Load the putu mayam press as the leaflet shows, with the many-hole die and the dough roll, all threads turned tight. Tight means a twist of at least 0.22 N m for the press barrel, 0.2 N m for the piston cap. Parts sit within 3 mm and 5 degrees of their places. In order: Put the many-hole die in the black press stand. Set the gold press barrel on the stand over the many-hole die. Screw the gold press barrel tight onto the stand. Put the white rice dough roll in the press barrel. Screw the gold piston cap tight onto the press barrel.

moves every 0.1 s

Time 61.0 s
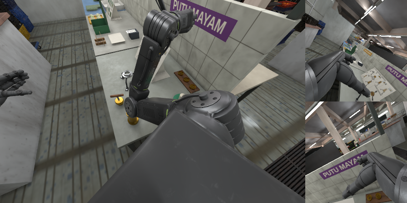C556 R525535373493526596599487511081t513490603i518589604m503590605r489590602l476588586e484597309 L393561309575516564563515423080t513510603i518411604m503411605r489410602l476412586e395588197

R501500499 L501499499
Rm500499500
Ri498500500m500484499r500491501l500498501
Ri496500500m500463488r500464495l502480506
Ri496500500m501452468r502446473l505455497
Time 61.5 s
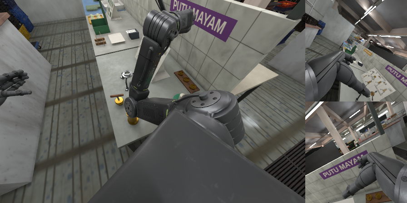C556 R525535373493526596599487511074t513490603i515589604m503564600r489567602l477577590e484597309 L393561309575516564563515423080t513510603i518411604m503411605r489410602l476412586e395588197

Ri497500500m502463463r502455456l506448474
Rm502483472l504465460
hold
Rm500498494l500499486
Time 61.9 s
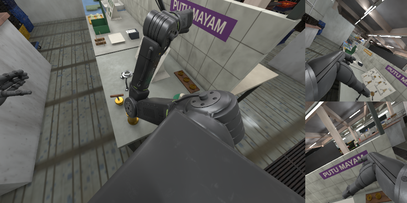C556 R525535373493526596599487511061t513489603i513589604m505537566r491533560l482532553e484597309 L393561309575516564563515423080t513510603i518411604m503411605r489410602l476412586e395588197

Rm500500496r500501495l500501495
R506508503499499500500t500504501i500496501e510508503 L500502492498499501500
R512521507497497500500e523519503 L498507479495497503500
R520537512495495499500t500504501i500496501m500500499e534530500 L496512464491496506500
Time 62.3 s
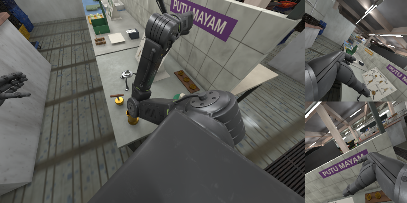C556 R527538374492527596598487512056t513493604i513585605m505537563r491534555l482533550e486599309 L393562306574519565564514424080t513510603i518411604m503411605r489410602l476412586e395588195

R527549516493493499500t500504501i500496501e538534494 L494516451488494508500
R531557518491492499500t500512502i500488502m500500499r500500499l500500499e539535487 L493519443486494509500
R533561520491492499500t500503500i500497500r500499500l501500500e538533483 L492521438485493509500
R533563521490492499500t500508501i500492501e537531481 L491522437485493509500
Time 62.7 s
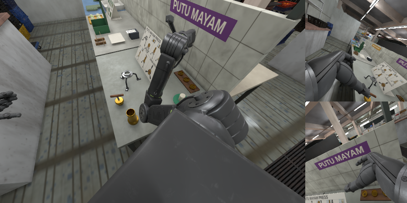C556 R535555380484535592597487521045t513500605i513578606m505537562r491534555l482533550e498609307 L390568289566534567568509427080t513510603i518411604m503410605r489410602l476412586e394582177

R534564521490491499500t501520500i501481500m500500498r500500498l500500498 L491523437484493509500
R534565521490491499500t500502500i500498500m500499500r500501500l500500501 L491523438484493509500
R534565521490491499500t499493499i499508499m500500501l500500501e544524480 L492523438484493509500
R534565522490492499500t499486498r500500501l500500501e546522480 L493523440485494509500
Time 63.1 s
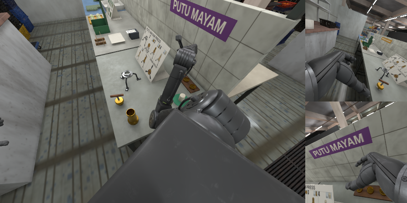C556 R544575387476545586594488532041t513503606i513576606m505537562r492534555l482533550e510618301 L386576270557551565574504432080t513510603i518411604m503410605r489410602l476412586e398571157

R534565522490492499500m500500501e546518482 L494522443485494509500
R534565522491492499500t500497499 L494520448486495508500
R533565522491492499500 L494519453487495508500
R533565522491491499500 L495518460489495506500
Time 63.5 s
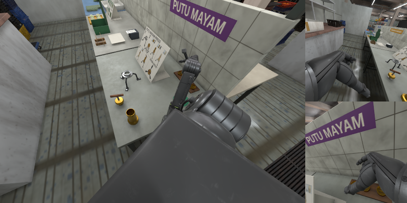C556 R553595394469553579591491541048t512498604i512580606m505536563r492534555l482533550e523623296 L384583254548564560577502437080t513510603i518411604m503410605r489410602l476412586e404552143

R533565522490491499500 L495517466490496506500
R533566522490491499500 L497513475492497504500
R533566522490492499500 L499508484
R532564522491492499500
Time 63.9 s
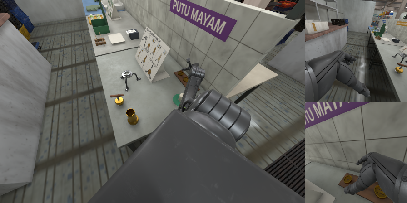C556 R563616401463561570586494551048t512498604i512580606m505536563r492534555l482533550e534624295 L382587247543570556580500439080t513510603i518411604m503410605r489410602l476412586e408540140

R530562521491492498500
R528557519492493498500
R525553517492494499500 L501499499
R522546514493495499500
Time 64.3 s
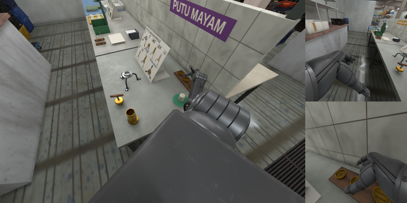C556 R571633407459567561582498558048t512498604i512580606m505536563r492534555l482533550e544622297 L382587246543571556580500439080t513510603i518411604m503410605r489410602l476412586e409539140

R518540512494495499500
R513530509
R508518505497498499500
R504508502
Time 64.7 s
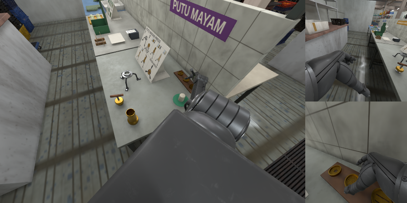C556 R575642410457570556579500561048t512498604i512580606m505536563r492534555l482533550e550620300 L382587246543571556580500439080t513510603i518411604m503410605r489410602l476412586e408539140

hold
R500500499500500500500
hold
hold
R501500500
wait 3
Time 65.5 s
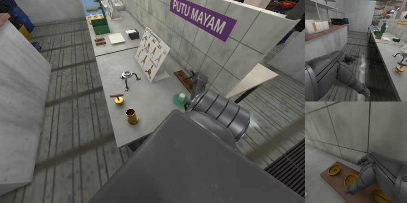C556 R575643410457571556579500561048t512498604i512580606m505536563r492534555l482533550e550620300 L382587246543571556580500439080t513510603i518411604m503410605r489410602l476412586e409539140

L501499499
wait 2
R498510499
R495521499
R494527500
R494526502
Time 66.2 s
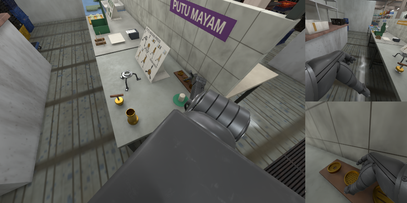C556 R574648410457571556579500561048t512498604i512580606m505536563r492534555l482533550e549620300 L382587246543571556580500439080t513510603i518411604m503410605r489410602l476412586e409539140

R496518502
hold
hold
hold
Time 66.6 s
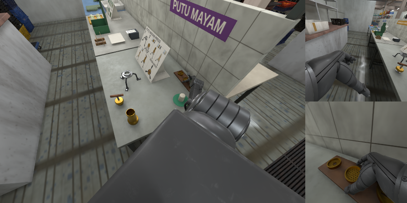C556 R572652410457571556579500561048t512498604i512580606m505536563r492534555l482533550e548620300 L382587246543571556580500439080t513510603i518411604m503410605r489410602l476412586e409539140

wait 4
R501499499
hold
hold
hold
Rt500504500i500499499
Rt500509500i500494499
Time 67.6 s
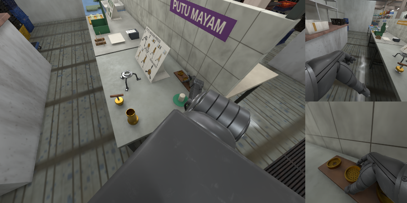C556 R573652410457571556579500561046t512499604i512579606m505536563r492534555l482533550e548620300 L382587246543571556580500439080t513510603i518411604m503410605r489410602l476412586e409539140

Rt500513500i500490499
Rt500512500i500488500
Rt500504500i500496500
Rt501508500i501491500m500500498r500500499l501500499
Rt501515499i502485499m500500497r500500497l501500498
Rt501518498i502482498
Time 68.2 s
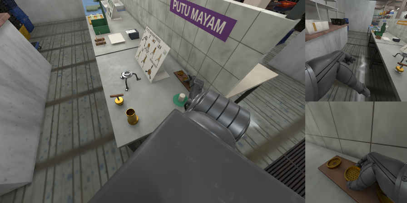C556 R572652410457571556579500561030t513510605i513569605m505537561r492534554l482533549e548620300 L382587246543571556580500439080t513510603i518411604m503410605r489410602l476412586e409539140

R501498499500499500500t501519497i501481497m500500497l501500498
R499488498500498500500t501520496m500500497r500500498l500500498
R495477496500495500500r500500498
R484466489500492500500i502481497m500500497r500500498l500500498e508503487
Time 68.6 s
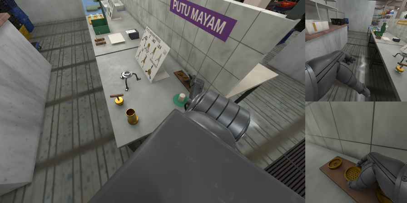C556 R572650410456571555578500562029t513511605i512568605m505537558r492534551l482533547e549620300 L382587246543571556580500439080t513510603i518411604m503410605r489410602l476412586e409539140

R471461482500488500500
R459461474500485500500t501519497m500500497r500500498l500501498
R450463469500483501500
R443467465500482501500
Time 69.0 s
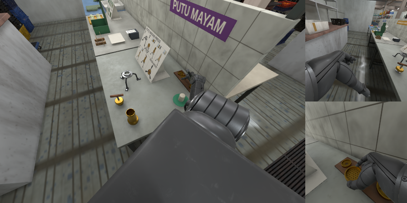C556 R561638404450571549569500572029t513511604i512568605m505537554r492534549l482534544e550622293 L382587246543571556580500439080t513510603i518411604m503410605r489410602l476412586e409539140

R440471463500481501500m500501498r500501498l500501499
R439473463501481501500e505505472
R439475463500481501500e521499473
R438477462500481501500e528496476
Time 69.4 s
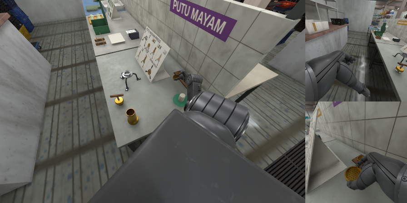C556 R543629392441571539555499584029t512511604i512568605m505538553r492534548l482535544e551624285 L382587246543571556580500439080t513510603i518411604m503410605r489410602l476412586e409539140

R438479462500480501500 L502499499
R437481461500480501500r500501499l500500499e520495485
R436482461500480501500e517495490
R436482461500481501500e512496494
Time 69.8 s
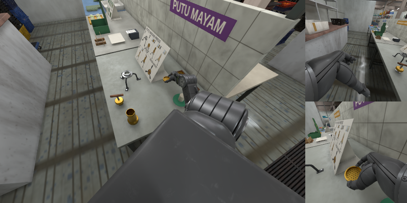C556 R523623381435571527537499593029t512511604i512568605m505538553r492535547l481535543e557623279 L382587246543571556580500439080t513510603i518411604m503410605r489410602l476412586e409539140

R436483461499481501500
R437484461499481501500
R436485461499481501500
R436485462500481501500
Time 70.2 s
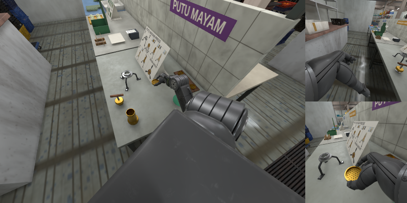C556 R503619368431571513519500598029t512511604i512568605m505538553r492535547l481535543e557623279 L382587246543571556580500439080t513510603i518411604m503410605r489410602l476412586e409539140

R436485462500481501500e488503510
R436485462500481501500e496499518
R436486462500481501500e498497523
R438487463500482501500e501494530
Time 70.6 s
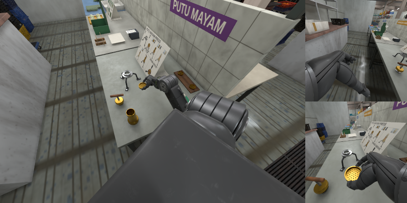C556 R483614357430571500500500600029t512511604i512568605m505538553r492535547l481535543e555623283 L382587246543571556580500439080t513510603i518411604m503410605r489410602l476412586e409539140

R441489464500482501500e496495531
R446491467500484500500e496493534
R451493470500485500500e492494532
R458494474500487500500e487496525
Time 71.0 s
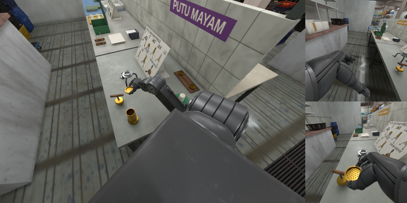C556 R466612346431571488483500598029t512511604i512568605m505538553r492535547l481535543e553622292 L382587246543571556580500439080t513510603i518411604m503410605r489410602l476412586e409539140

R465496478499489501500e484499518
R476497485
hold
hold
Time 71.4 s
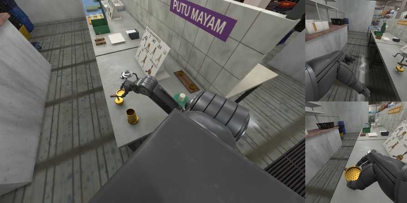C556 R456611340432571481474500596029t512511604i512568605m505538553r492535547l481535543e549621296 L383587246543571556580500439080t513510603i518411604m503410605r489410602l476412586e409539140

hold
hold
hold
B501504495
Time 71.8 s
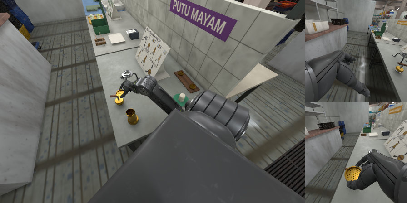C556 R456611340432571481473500596029t512511604i512568605m505538553r492535547l481535543e549621297 L383587246543571556580500439080t513510603i518411604m503410605r489410602l476412586e409539140

B502511485
R500499499 B503520473
B504528462
B506536452
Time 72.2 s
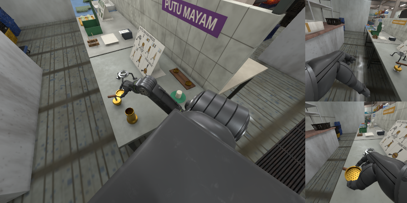C556 R456611340432570481473501596029t512511604i512568605m505538553r492535547l481535543e548621298 L382587246543571556580500439080t513510603i518411604m503410605r489410602l476412586e411539139

L499500497 B508542443
B510548435
B511553428
B512557423
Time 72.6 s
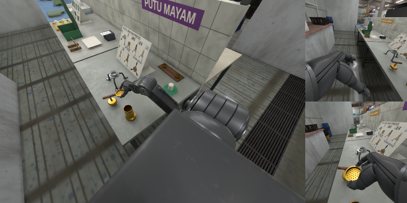C556 R456611340432570481473500596029t512511604i512568605m505538553r492535547l481535543e549621300 L382587246543571556580500439080t513510603i518411604m503410605r489410602l476412586e413539139

B512559420
B513561417
B513561416
B513560418
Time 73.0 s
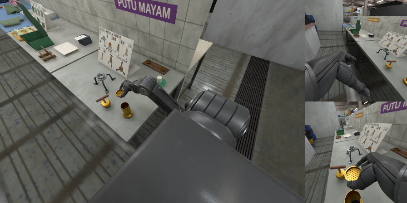C556 R456610340432571481473500596029t512511604i512568605m505538553r492535547l481535543e549622300 L382587246543571556580500439080t513510603i518411604m503410605r489410602l476412586e414539139

B512558421
B512556425
B511551430
B509546438
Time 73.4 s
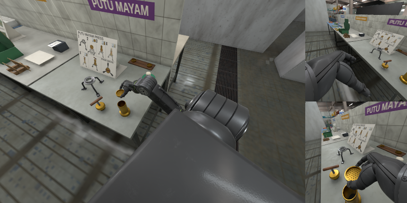C556 R456610340432571481473500596029t512511604i512568605m505538553r492535547l481535543e549622300 L383587246543571556579500439080t513510603i518411604m503410605r489410602l476412586e413539140

B507539446
B506533456
B504525466
B503517477
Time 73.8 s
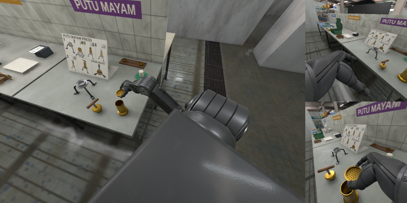C556 R456611340432571481473500596029t512511604i512568605m505538553r492535547l481535543e550621298 L383587246543571556579500439080t513510603i518411604m503410605r489410602l476412586e411538140

B501508488
B502504495
B504506494
B509513487
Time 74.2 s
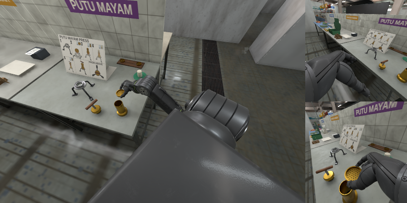C556 R456610340432570481473500596029t512511604i512568605m505538553r492535547l481535543e548621297 L382587246543571556580500439080t513510603i518411604m503410605r489410602l476412586e409538139

B514520480
B520526474
B524531469
B528537463
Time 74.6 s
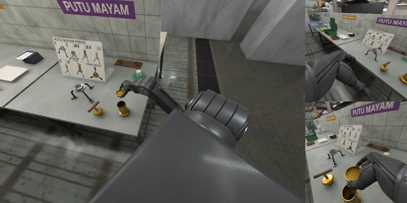C556 R456610340432571481473500596029t512511604i512568605m505538553r492535547l481535543e550622298 L382587246543571556580500439080t513510603i518411604m503410605r489410602l476412586e412539139

B532542458
B536546453
B539549449
Rt500519497r499501500 B541552446
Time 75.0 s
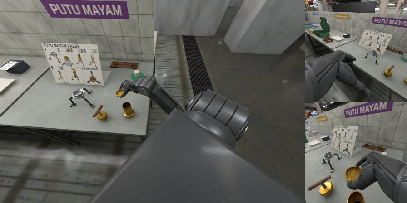C556 R456610340432570481473500596029t512511604i512568605m505538553r492535547l481535543e550622298 L382587246543571556580500439080t513510603i518411604m503410605r489410602l476412586e414539139

B543555443
B545557441
B547558439
B547559439
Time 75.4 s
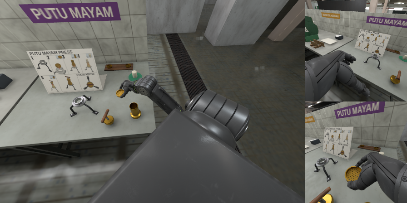C556 R456610340432571481473500596029t511511604i512568605m505538553r491536547l481535543e551622299 L382587246543571556580500439080t513510603i518411604m503410605r489410602l476412586e414539139

B547559439
B547558440
B546557441
B544555443
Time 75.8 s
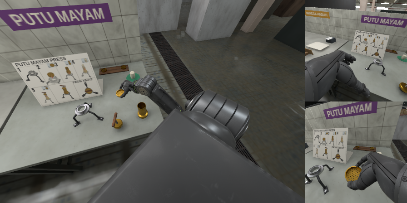C556 R456611340432571481473500596029t511511604i512568605m505538553r491536547l481535543e551622299 L383587246543571556579500439080t513510603i518411604m503410605r489410602l476412586e415539139

Rt503519497 B541552446
B538549449
B535546453
B532541458
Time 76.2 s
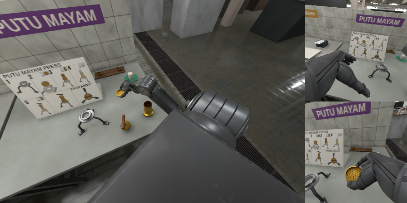C556 R456610340432571481473500596029t512511604i512568605m505538553r491536547l481535543e551621298 L383587246543571556579500439080t513510603i518411604m503410605r489410602l476412586e413538139

B528536464
B523531469
B519525474
B514519480
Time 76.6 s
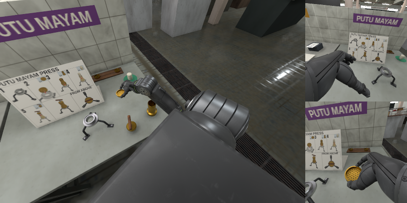C556 R457610340432571481473500596029t512511604i512568605m505538553r491536547l481535543e551621297 L383587246543571556579500439080t513510603i518411604m503410605r489410602l476412586e412538139

B509513487
B505507494
hold
hold
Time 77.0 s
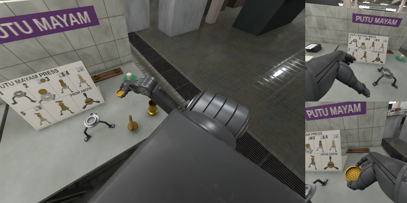C556 R456610340432571481473500596029t512511604i512568605m505538553r491536547l481535543e550621297 L383587246543571556579500439080t513510603i518411604m503410605r489410602l476412586e409538140

hold
hold
hold
R493502494500499500500
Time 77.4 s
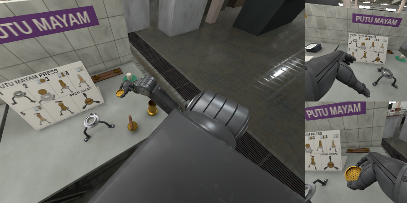C556 R456611340432571481473500596029t512511604i512568605m505538553r491536547l481535543e549621297 L383587246543571556580500439080t513510603i518411604m503410605r489410602l476412586e409539140

R484504487500498500500
R473508478500496500500
R463510472500494501500
R456513466500493501500
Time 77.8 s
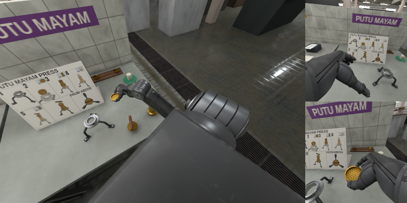C556 R447613333433570478469501595029t512511604i512568605m505538553r491536547l481535543e544623295 L382587246543571556580500439080t513510603i518411604m503410605r489410602l476412586e409538140

R451514463500493501500
R449515460500492501500e468504495
R449515460500492501500e470501501
R452515463500492501500e473499506
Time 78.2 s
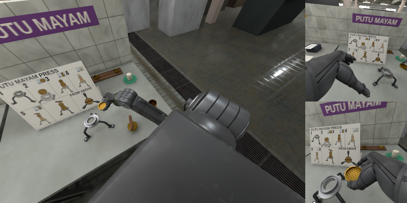C556 R432618321434570472462500592029t512511604i512568605m505538553r491536547l481535543e534625292 L383587246543571556580500439080t513510603i518411604m503410605r489410602l476412586e409538140

R457514466499493500500e476496510
R462513470499494500500e478495512
R467512474500495500500e481494515
R472512478500496501500e484495511
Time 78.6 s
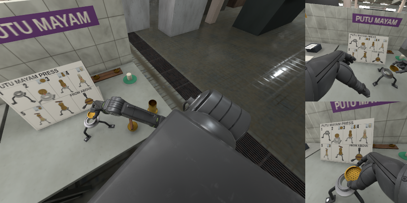C556 R419622312436570468456501590029t512511604i512568605m505538553r491536547l481535543e527624295 L383587246543571556580500439080t513510603i518411604m503410605r489410602l476412586e409538140

R478511482500496501500
R486508488
hold
hold
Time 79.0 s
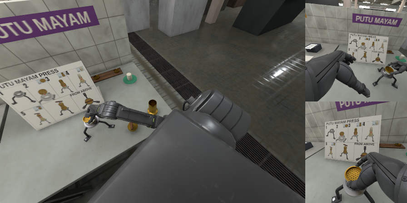C556 R414625308437570466453500589029t512511604i512568605m505538553r491536547l481535543e524623297 L383587246543571556580500439080t513510603i518411604m503410605r489410602l476412586e409538140

hold
hold
hold
hold
R502499501
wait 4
R502504500
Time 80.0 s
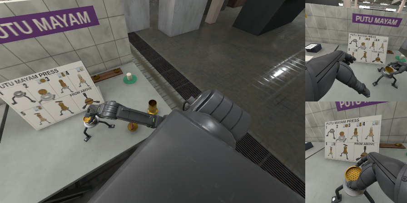C556 R414625308437570466453501588029t512511604i512568605m505538553r491536547l481535543e524623297 L383587246543571556580500439080t513510603i518411604m503410605r489410602l476412586e409538140

R502509500
R503512500
R502512500
R502508500t503519497
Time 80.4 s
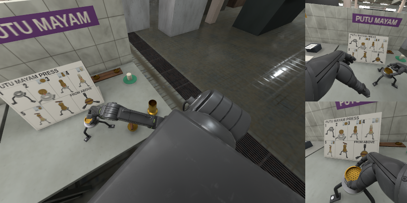C556 R415629308437570466453501588029t512511604i512568605m505538553r491536547l481535543e525623296 L383587246543571556580500439080t513510603i518411604m503410605r489410602l476412586e409538140

hold
hold
hold
Rt501515498i501486498
Rt500505500i500495500
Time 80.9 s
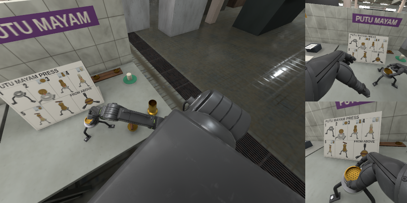C556 R415629308437570466453500588030t513511605i512568605m505538553r491536547l481535543e525623296 L383587246543571556580500439080t513510603i518411604m503410605r489410602l476412586e409538140

Rt500499500i500501500
Rt500499500i500501500
Rt500499500i500502500
R501500500t500498500i500502500
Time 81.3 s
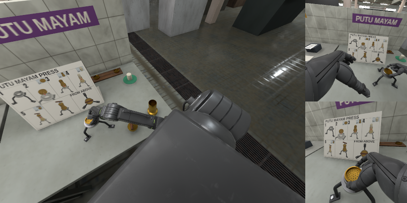C556 R415629308437570466453501588033t513509605i512571605m505538553r491536547l481535543e525623296 L383587246543571556580500439080t513510603i518411604m503410605r489410602l476412586e409538140

Rt500494500i500506500m500500502r500499501l500500501
Rt500493500i500507500m500499505
Rt500495500i501504500m500498506r500498505l500499503
Rt500498500m500499506r500499503l501498505
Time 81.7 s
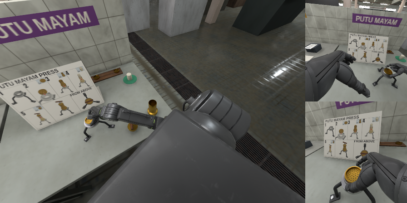C556 R415630308437570466453501588041t513502605i512577605m505536558r491534550l481534545e525623296 L383587246543571556580500439080t513510603i518411604m503410605r489410602l476412586e409538140

R503498501m500500505r500499506
R509491503502497499500t500501500i500499500l501500503
R518484507504494498500r500500504l500500502
R530482511507489496500m500500501
